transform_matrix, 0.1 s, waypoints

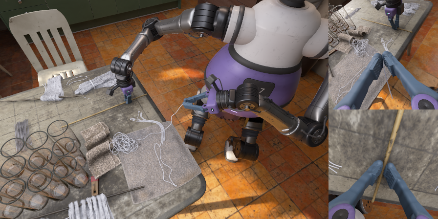R 229 -553 15, 1 -1 -100, -71 -70 0, 4. L 312 -253 192, -3 -87 -48, -100 3 -1, 0. Camera 757 -228 725, -59 -15 -80, -27 96 2
right matrix: 0.704 -0.710 0.009 0.229 -0.710 -0.704 -0.006 -0.553 0.010 -0.002 -1.000 0.015; gripper: 0.004
left matrix: -0.021 -0.999 -0.027 0.312 -0.483 0.034 -0.875 -0.253 0.875 -0.005 -0.484 0.192; gripper: 0.000

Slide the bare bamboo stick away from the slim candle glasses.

right matrix: 0.708 -0.706 0.004 0.218 -0.706 -0.708 -0.005 -0.542 0.006 0.001 -1.000 0.015; gripper: 0.007
left matrix: -0.021 -0.999 -0.026 0.312 -0.484 0.033 -0.875 -0.254 0.875 -0.005 -0.484 0.192
